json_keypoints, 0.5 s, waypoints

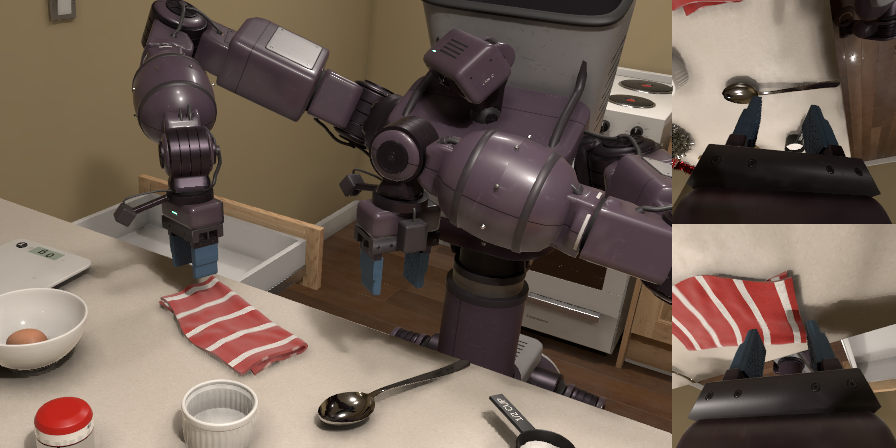R 563 -304 974, 3 9 -100, -35 -93 -10, 52. L 577 35 1062, 0 1 -100, -81 58 0, 52. Camera 1415 405 1525, -81 -44 -40, -50 86 6
{"right": {"points": [559.3, -315.2, 1093.7, 575.4, -270.2, 977.9, 550.3, -337.5, 970.8]}, "left": {"points": [577.1, 34.4, 1181.6, 547.9, 56.2, 1061.7, 606.3, 14.5, 1061.4]}}

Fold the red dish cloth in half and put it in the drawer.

{"right": {"points": [565.8, -314.8, 1044.9, 581.8, -269.9, 929.1, 556.8, -337.2, 922.0]}, "left": {"points": [577.0, 34.6, 1181.4, 547.8, 56.4, 1061.6, 606.3, 14.7, 1061.3]}}
